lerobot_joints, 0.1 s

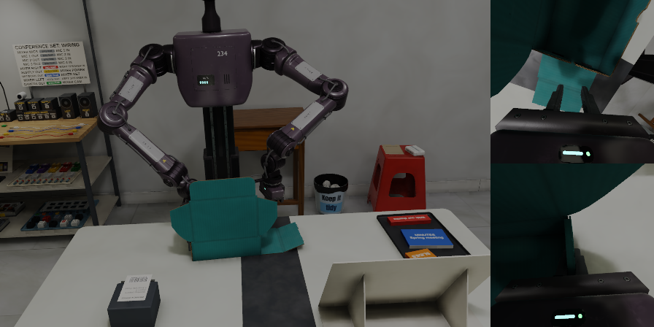R joints 56 30 -118 86 -17 -45 125, 444 -115 24, 47 2 -88, 3 -100 0, 9. L joints 57 44 -93 96 -63 -22 63, 393 166 106, -2 -7 -100, -96 -28 4, 34. Torso joints 876. Base. Camera 1690 24 846, -92 4 -38, 7 100 -4
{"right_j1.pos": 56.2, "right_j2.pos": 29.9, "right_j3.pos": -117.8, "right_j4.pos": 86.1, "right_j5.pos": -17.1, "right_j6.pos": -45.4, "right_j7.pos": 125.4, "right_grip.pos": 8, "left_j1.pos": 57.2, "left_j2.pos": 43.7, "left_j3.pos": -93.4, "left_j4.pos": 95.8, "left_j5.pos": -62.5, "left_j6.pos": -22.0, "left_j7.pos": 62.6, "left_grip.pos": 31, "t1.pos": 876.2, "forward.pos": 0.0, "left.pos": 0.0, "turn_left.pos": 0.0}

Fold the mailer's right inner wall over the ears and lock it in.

{"right_j1.pos": 56.1, "right_j2.pos": 29.7, "right_j3.pos": -118.1, "right_j4.pos": 85.8, "right_j5.pos": -16.6, "right_j6.pos": -45.4, "right_j7.pos": 125.3, "right_grip.pos": 0, "left_j1.pos": 53.0, "left_j2.pos": 53.5, "left_j3.pos": -88.9, "left_j4.pos": 95.5, "left_j5.pos": -56.4, "left_j6.pos": -14.5, "left_j7.pos": 67.2, "left_grip.pos": 0, "t1.pos": 876.4, "forward.pos": -0.2, "left.pos": 0.3, "turn_left.pos": 0.0}
